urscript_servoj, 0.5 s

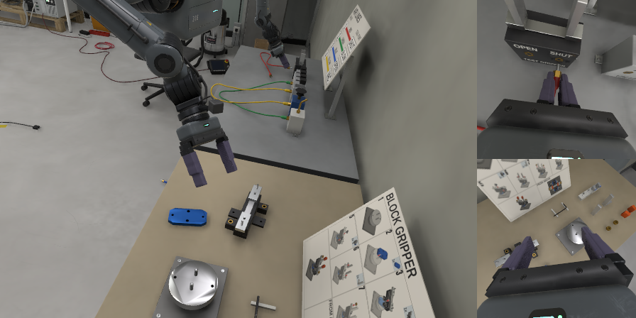R joints 9 113 -39 133 -26 -39 -56, 414 -508 1081, 64 -31 -70, -26 -95 18, 94. L joints 10 99 -96 83 32 5 -70, 219 746 882, 59 16 -79, 26 -97 -1, 13. Torso joints 506. Base. Camera 633 -1005 1556, -26 74 -62, 90 42 13
servoj([0.1625, 1.9729, -0.6845, 2.3246, -0.4473, -0.6754, -0.9854]) # right
rq_move(0) # right
servoj([0.1709, 1.7302, -1.6699, 1.4500, 0.5637, 0.0813, -1.2278]) # left
rq_move(218) # left
set_torso([0.506])
set_base([0.000, 0.000, 0.0000])

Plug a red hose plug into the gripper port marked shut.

servoj([0.1758, 1.7273, -1.6566, 1.4442, 0.5456, 0.0853, -1.2284]) # left
rq_move(254) # left
set_base([0.000, 0.000, -0.0001])
